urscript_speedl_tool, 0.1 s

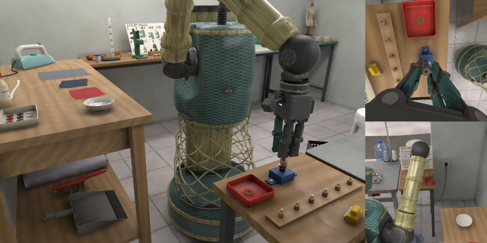R 258 326 618, 1 100 0, -14 0 99, 18. Base. Camera 420, 0 38 93, 100 1 0

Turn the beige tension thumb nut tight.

speedl(in_tool([0.000, 0.000, 0.000, -0.03, 0.00, 2.24]), a=5)
rq_move(234)
set_base([0.000, 0.000, 0.00])
